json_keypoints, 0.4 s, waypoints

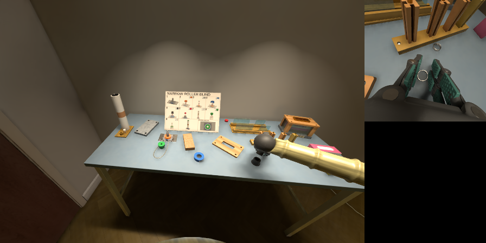R 561 -615 34, 36 -59 -72, -85 -52 0, 25. Head -11 34. Camera 137 -18 608, 81 -16 -56, -19 -98 0
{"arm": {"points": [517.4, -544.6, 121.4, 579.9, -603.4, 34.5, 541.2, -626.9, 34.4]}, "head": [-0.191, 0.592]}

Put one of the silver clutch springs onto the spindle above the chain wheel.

{"arm": {"points": [521.2, -532.6, 174.7, 581.2, -592.5, 87.8, 550.4, -612.0, 87.7]}}
